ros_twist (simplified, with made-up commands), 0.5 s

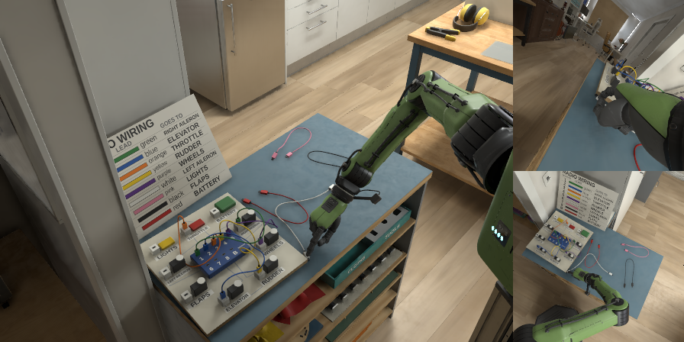R 266 -433 883, 16 7 -99, 91 38 17, 0, tips 32 78 95, 29 113 120, 5 40 64, -10 38 59. Base. Camera 638 396 1941, -17 -73 -66, -96 26 -4

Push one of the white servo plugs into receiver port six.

twist: {linear: {x: -0.030, y: -0.015, z: 0.013}, angular: {x: 0.12, y: 0.01, z: 0.12}}
gripper: {position: 0.000}
thumb: {thumb_x: 0.000, thumb_y: 0.000, thumb_z: 0.000}
index: {index_x: 0.000, index_y: -0.002, index_z: 0.000}
middle: {middle_x: 0.000, middle_y: 0.000, middle_z: 0.000}
ring: {ring_x: 0.000, ring_y: 0.000, ring_z: 0.000}
cmd_vel: {linear: {x: 0.000, y: 0.000}, angular: {z: 0.000}}
